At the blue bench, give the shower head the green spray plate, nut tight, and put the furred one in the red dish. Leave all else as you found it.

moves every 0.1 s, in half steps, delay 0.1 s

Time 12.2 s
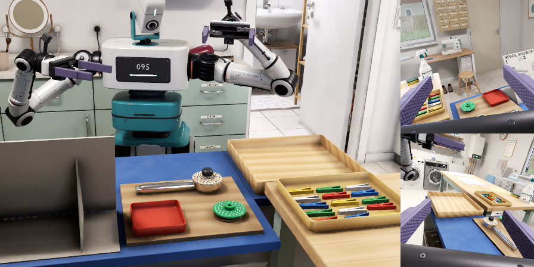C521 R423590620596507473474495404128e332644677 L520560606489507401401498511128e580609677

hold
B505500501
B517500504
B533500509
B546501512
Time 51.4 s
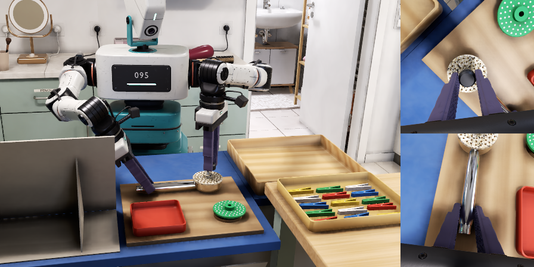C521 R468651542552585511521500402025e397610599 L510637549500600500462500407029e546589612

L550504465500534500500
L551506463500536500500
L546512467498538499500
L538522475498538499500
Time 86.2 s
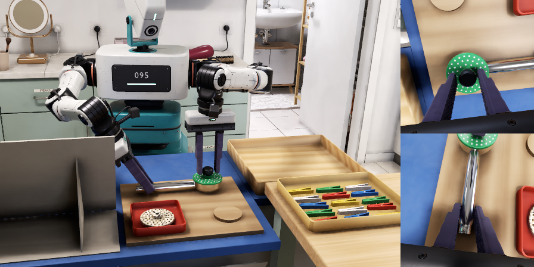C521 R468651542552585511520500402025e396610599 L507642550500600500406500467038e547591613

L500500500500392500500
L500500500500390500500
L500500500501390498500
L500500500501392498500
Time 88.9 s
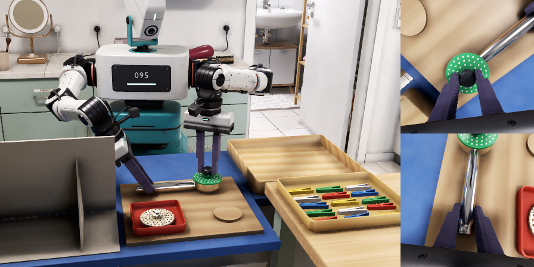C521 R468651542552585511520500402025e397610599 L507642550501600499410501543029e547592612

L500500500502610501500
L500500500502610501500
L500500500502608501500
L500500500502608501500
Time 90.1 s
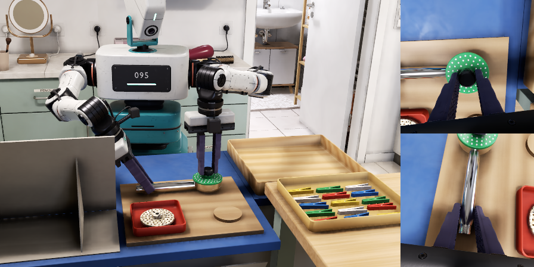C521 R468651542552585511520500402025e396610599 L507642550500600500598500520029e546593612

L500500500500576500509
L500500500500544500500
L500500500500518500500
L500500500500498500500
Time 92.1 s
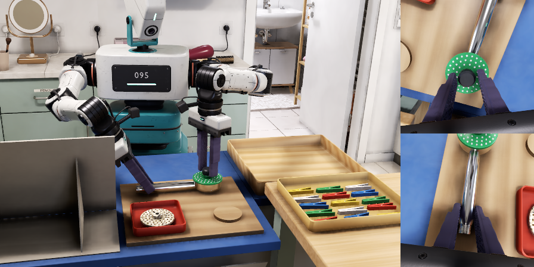C521 R468651542552585511520500402025e396610599 L507642551500600500431500572038e546592612

L500500500498392499500
L500500500498390499500
L500502500500390500500
L500502500502392501500
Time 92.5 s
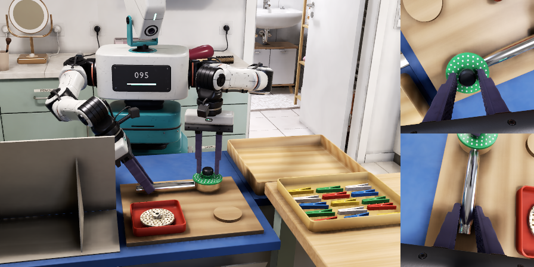C521 R468651542552585511520500402025e396610599 L507642550500600500400500498038e547591613

L500500500500392500500
L500500500500390500500
L500500500500390500500
L498500499500392500500
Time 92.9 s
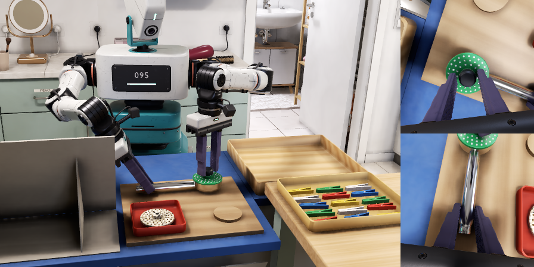C521 R468651542552585511520500402025e396610599 L507642551500600500434500425038e547591613

L498500499500392500500
L501500498500396500462
L501500498500424500500
L500500500500456500500
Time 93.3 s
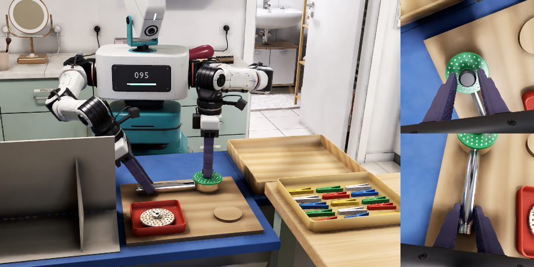C521 R468651542552585511520500402025e396610599 L507642550500600500509500400038e547591613

L500500500500482500500
hold
hold
hold
hold
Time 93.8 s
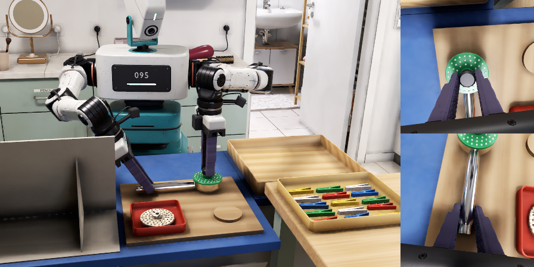C521 R468651542552585511520500402025e396610599 L507642550500600500529500404028e547591613

L500500500500534500500
L500500500500572500500
L500500500500594500500
L500502500500604500500
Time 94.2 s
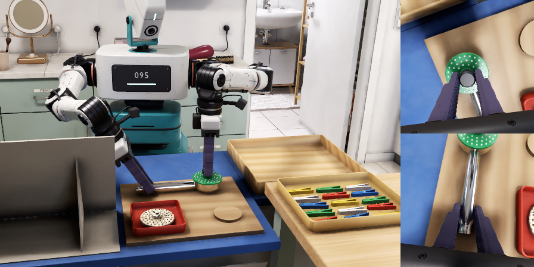C521 R468651542552585511520500402025e396610599 L507642550500600500494500400028e547591613

L500502500500608500500
L500502500500608500500
L500502500502610501500
L500502500502610501500
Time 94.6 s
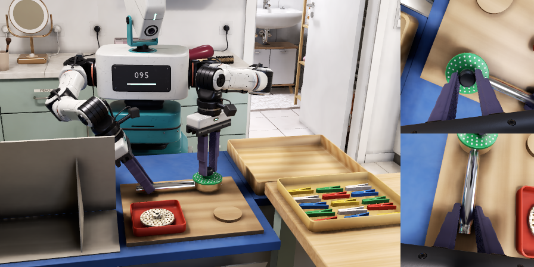C521 R468651542552585511520500402025e396610599 L507642550500600500423500436028e547591612

L500502500500608500500
L500500500500608500500
L500502500502610501500
L500502500502610501500
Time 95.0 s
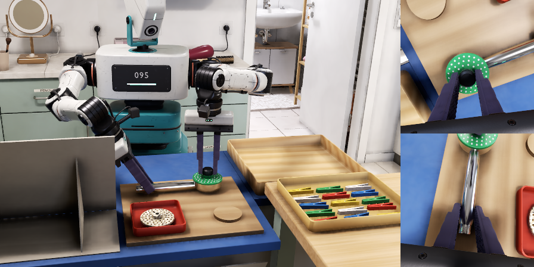C521 R468651542552585511520500402025e396610599 L507642550501600500401501514028e546592612

L500502500501610503500
L500502500501610503500
L500500500502608501500e501494503
L500500500502608501500
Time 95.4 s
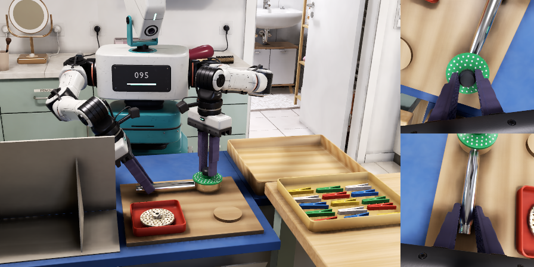C521 R468651542552585511520500402025e397610599 L507642550500600500444500583028e546592612

L500500500502610501500
L500500500502610501500
L500500500502608501500
L500500500502608501500
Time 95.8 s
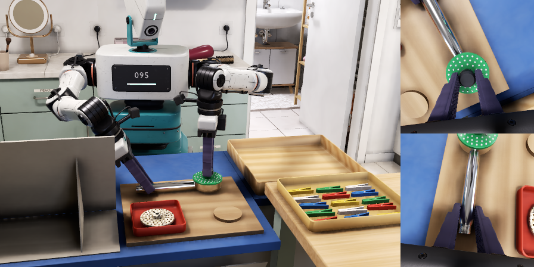C521 R468651542552585511520500402025e397610599 L507642550500600500523500597028e546592612

L500502500500610500500
L500502500500610500500
L500502500500610500500
L500502500502610501500
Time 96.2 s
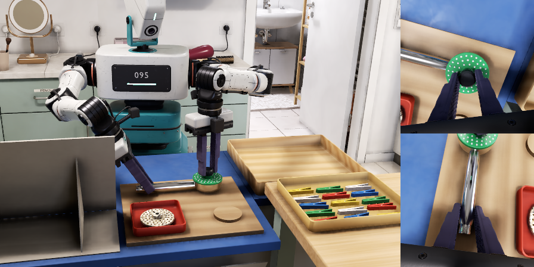C521 R468651542552585511520500402025e396610599 L507642550500600499587500549028e547593612

L500502500500608500500
L500502500500602500510
L500502500500576500500
L500502500500544500500
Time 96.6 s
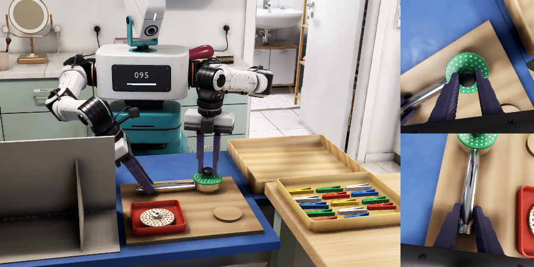C521 R468651542552585511520500402025e396610599 L507642550500600500597500474028e547593612

L500502500500520500500
L501500498500500500500
L501500498500464500500
L500500500500430500500
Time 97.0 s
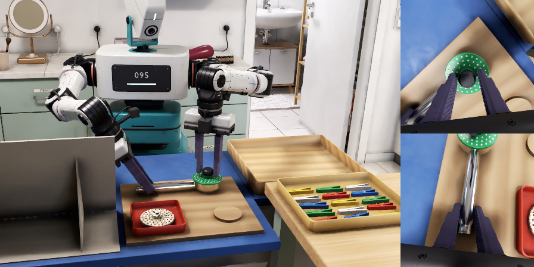C521 R468651542552585511520500402025e396610599 L507643550500600500594500466038e547593612

L500500500500408500500
L500500500500396500500
L500500500500392500500
L498500499500392500500
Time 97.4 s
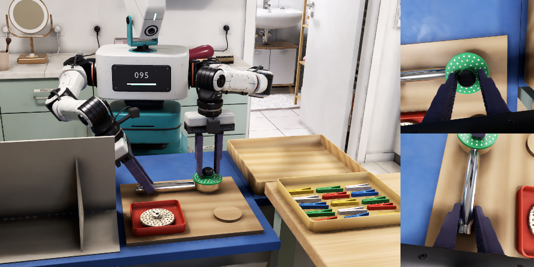C521 R468651542552585511520500402025e396610599 L507643551500600500593500536038e547593612

L499500497500390500500
L501500498500390500500e501492503
L500500500500392500500
L500500500500392500500
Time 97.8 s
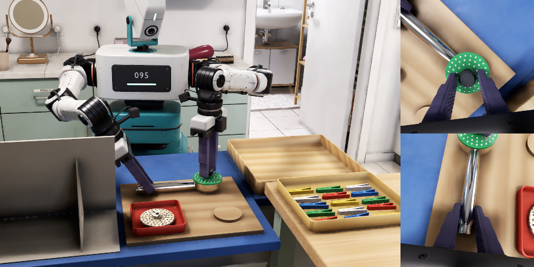C521 R468651542552585511520500402025e396610599 L507643550500600500537500593038e546592612

L500500500500390500500
L500500500500390500500
L500500500500392500500
L500500500500392500500
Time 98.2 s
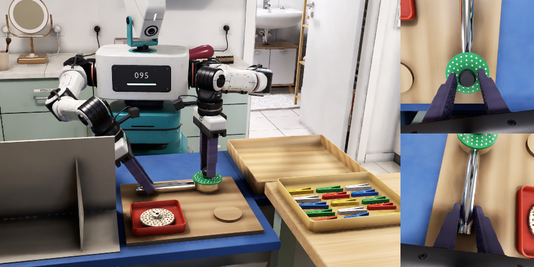C521 R468651542552585511520500402025e396610599 L507642550500600500456500590038e546592612

L500500500500390500500
L501500498498390499500
L501502498498392499500
L500502500500392500500
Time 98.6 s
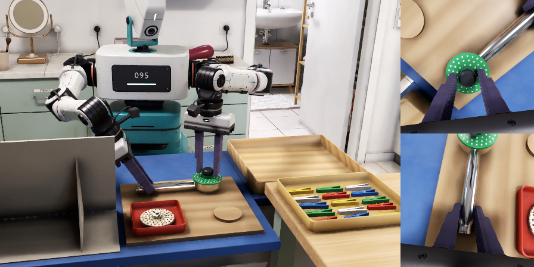C521 R468651542552585511520500402025e396610599 L507642550500600500404500528038e546592612

L500500500500390500500
L500500500500390500500
L500500500500392500500
L500502500500392500500
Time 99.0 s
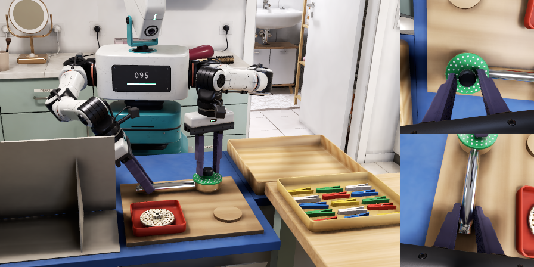C521 R468651542552585511520500402025e396610599 L507642550500600500414500448038e546592612

L500500500500390500500e503490504
L500500500500390500500
L500500500500392500500
L500502500500398500461
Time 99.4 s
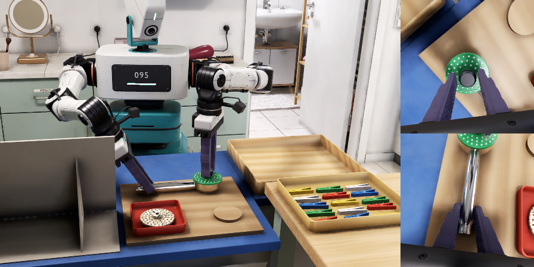C521 R468651542552585511520500402025e396610599 L507642550500600500480500402038e547590613

L501500498500424500500
L499500497500456500500
L498500499500482500500
hold
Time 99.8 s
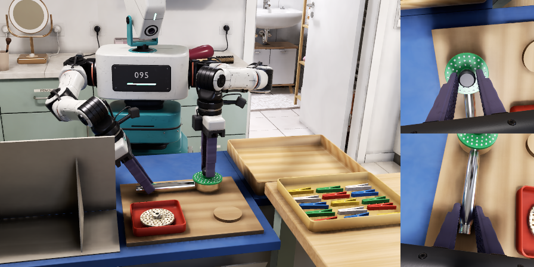C521 R468651542552585511520500402025e396610599 L507642550500600500528500404029e547590613

L500500500500500500500
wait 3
L500500500500532500500
L500500500500566500500
L500500500500586500500
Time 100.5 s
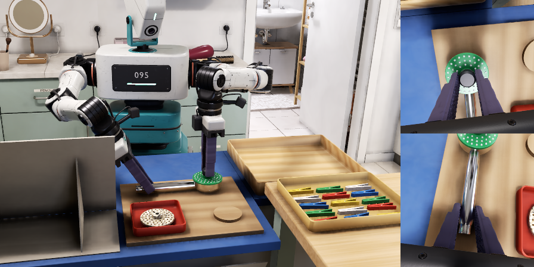C521 R468651542552585511520500402025e396610599 L507642550500600500520500402028e547590613

L500500500500598500500
L500500500502606501500
L500500500502608501500
L500500500500606500500
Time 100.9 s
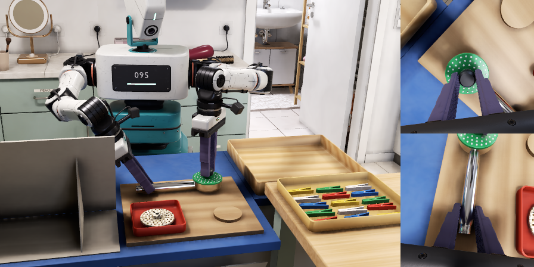C521 R468651542552585511520500402025e396610599 L507643550500600500450500413028e547591612

L500500500500606500500
L500500500502606501500
L500500500502606501500
L500500500500606500500
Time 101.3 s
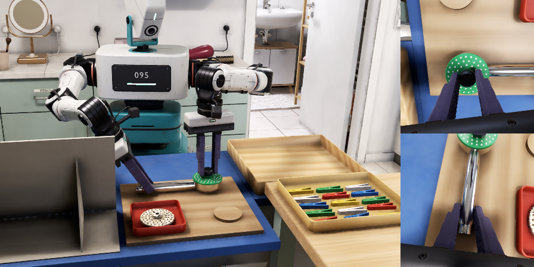C521 R468651542552585511520500402025e397610599 L507643550500600500403500476028e546591612

L500500500499606502500
L500500500502608501500
L500500500502608501500
L500500500501606503500
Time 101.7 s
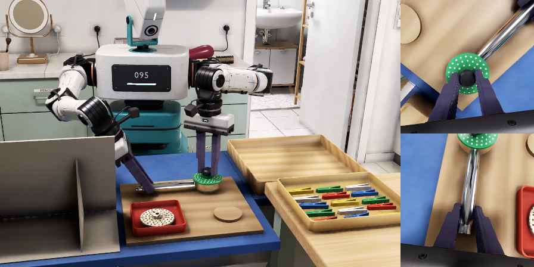C521 R468651542552585511520500402025e397610599 L507643550501600500416501554028e546592612

L502500501502606501500
L502500501502606501500
L500500500502604501500
L500500500502592501500
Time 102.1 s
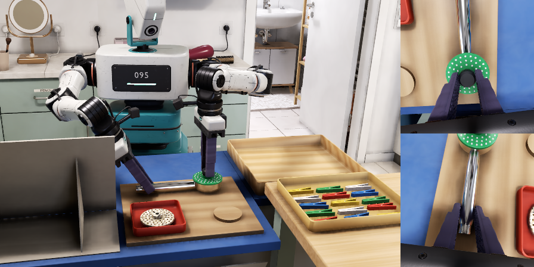C521 R468651542552585511520500402025e397610599 L507643550500600500481500598028e547593612

L500500500502576501500
L500500500500544500500
L500500500500516500500
hold
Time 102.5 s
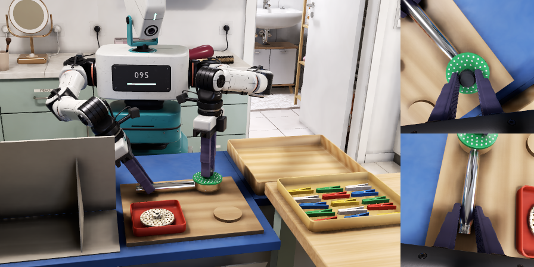C521 R468651542552585511520500402025e397610599 L507643550500600499535500594028e547593612

hold
L500500500502514501500
L500500500502528501500
L500500500502538501500
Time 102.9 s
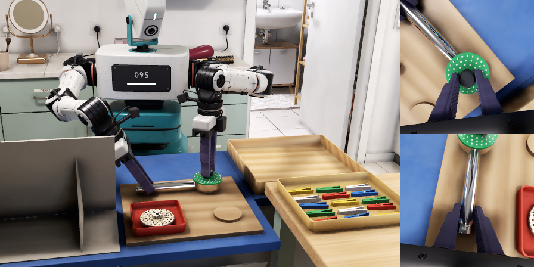C521 R468651542552585511520500402025e397610599 L507643550500600500540500592028e547593612

L500500500500546500500
L500500500500548500500
L500500500500548500500
L500500500500548500500
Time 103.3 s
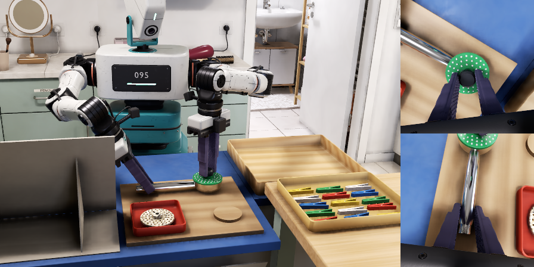C521 R468651542552585511520500402025e396610599 L507643550500600500567500574028e547593612

L500500500500548500500
L500500500500548500500
L500500500500548500500
L500500500500538500500
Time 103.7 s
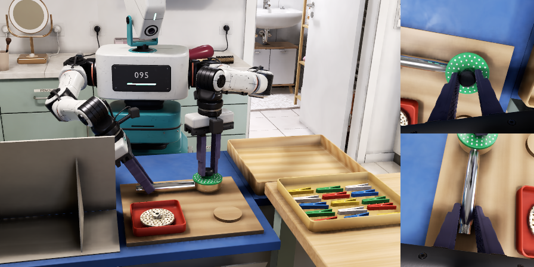C521 R468651542552585510520500402025e396610599 L507643550500600500589500546028e547593612

L500500500501526498500
L500500500501520498500
L500500500500518500500
L500500500500518500500
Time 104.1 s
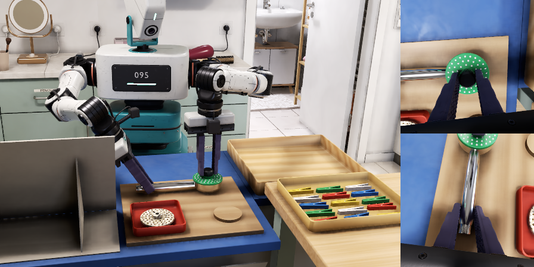C521 R468651542552585510519500402025e396610599 L507643550500600500596500527028e546593612

R500500500500500500500 L500500500500496500500
hold
hold
hold
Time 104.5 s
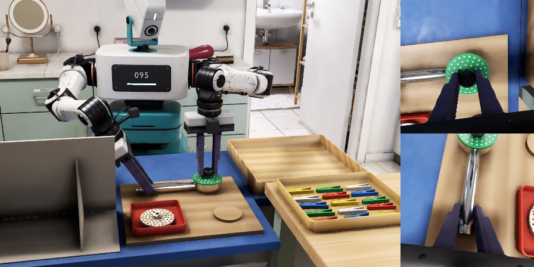C521 R468651542552585511520500402025e396610599 L507643550500600500597500524028e547593612

hold
L501500498500512500500
L501500498500528500500
L499500502500542500500
L499500502500548500500
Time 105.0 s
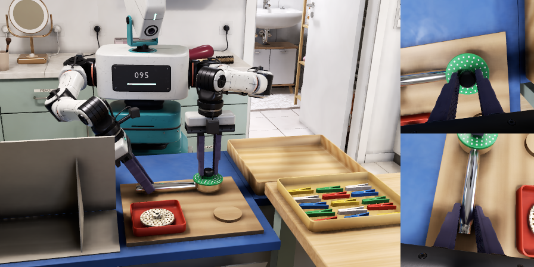C521 R468651542552585510518500402025e396610599 L507643550500600500599500516029e546593612

L500500500500546500500
L498500499501540498500
L497500501501524498500
L497500501500510500500
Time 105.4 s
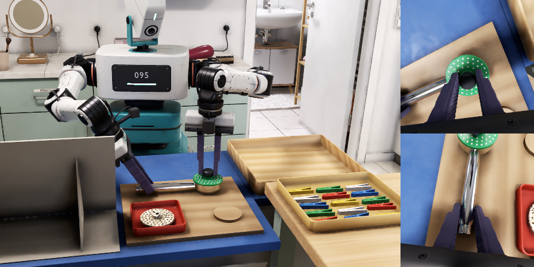C521 R468651542552585510518500402025e396610599 L508643550500600500599500485029e546593612

hold
hold
R502500501500496500523 L498500499499502502515
hold
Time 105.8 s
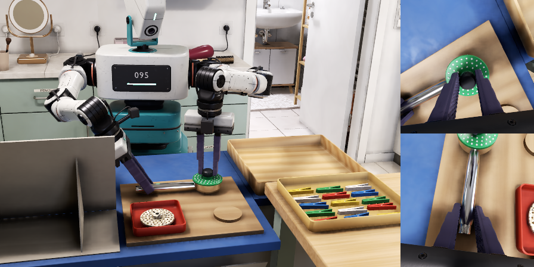C521 R468651542552585510518500402025e396610599 L508643550501600500598499482029e546593612

L498500499500502500500
R499502502
hold
hold
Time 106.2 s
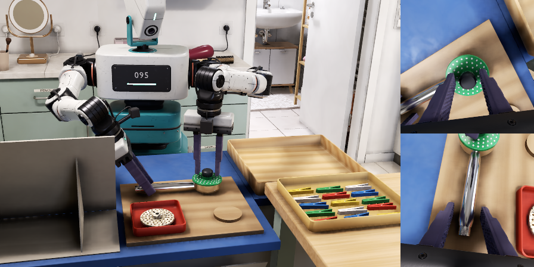C521 R468651542552585510520500402048e396610599 L507643550501600500598499481044e546593612

R498496499 L502492501
R496486498 L500476500
R496476500 L500456504496500500500
R494466499 L500442513487500500500
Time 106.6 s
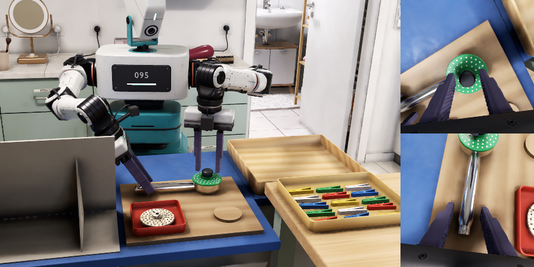C521 R468649542552585511520500402048e396609599 L507639550500600500598500481044e546592612

R490456497 L502444519478500500500e543464534
R488448498 L501458525472500501500e555470542
R483444498 L499468529470500501500
R478444495 L501470530470500501500
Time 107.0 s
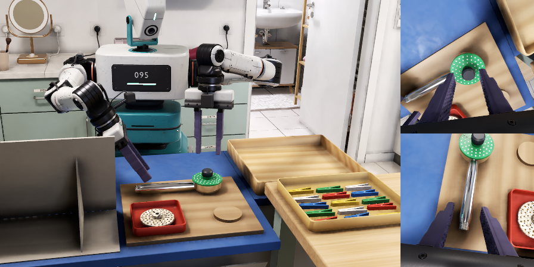C521 R465639542552585511520500402048e396603598 L507628555500598481598496481044e554586618

R473446495 L499472529470500501500
R473448495 L500474527472500501500
R476452494 L500478522477500501500
R479460496 L501484516484500501500
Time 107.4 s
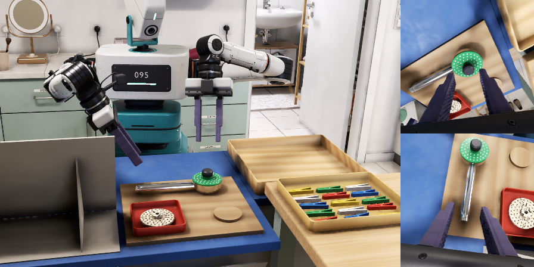C521 R460627540552585511520500402048e396595599 L507622561500592460598492483044e565586627

R486470497 L500492509491500500500
R488480498
R494488499
R498496499 L500500500
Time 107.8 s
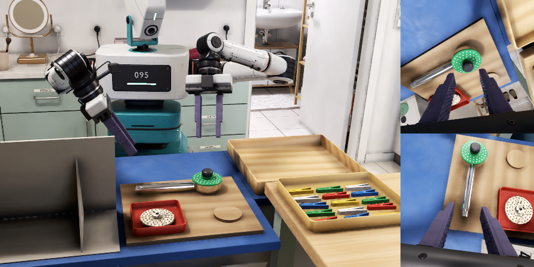C521 R457621540552585511520500402048e398589600 L507621563500589454598491484044e568586631

hold
hold
hold
R500500500
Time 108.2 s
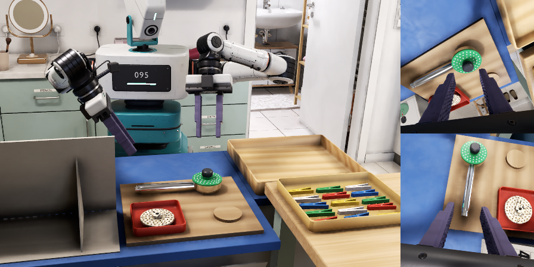C521 R457621540552585511520500402048e398588600 L507621563500589454598491483044e567586630

hold
hold
hold
hold
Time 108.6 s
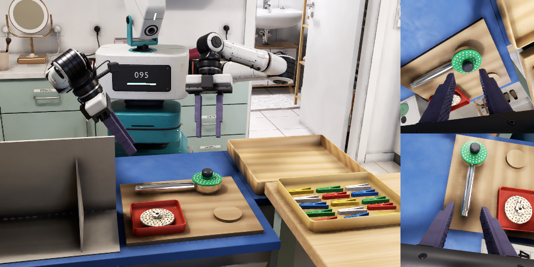C521 R457621540552585511520500402048e398588600 L507621563500589454598491483044e567586630

hold
hold
hold
hold
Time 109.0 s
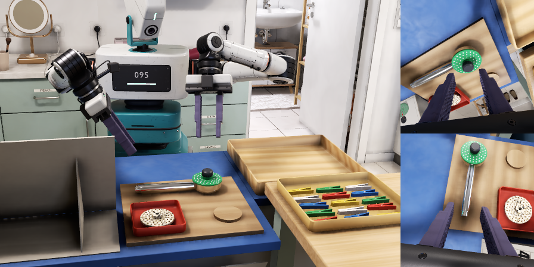C521 R457621540552585511520500402048e398588600 L507621563500589454598491483044e567586630

done
